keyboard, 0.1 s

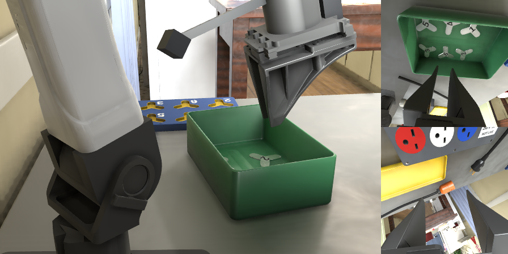R 564 152 569, -43 75 50, -90 -31 -30, 75. L 89 176 470, 25 97 7, -17 -2 99, 23. Camera 267, -1 38 93, 100 1 0

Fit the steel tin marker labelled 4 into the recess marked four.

L> a14 f16 s4 k1
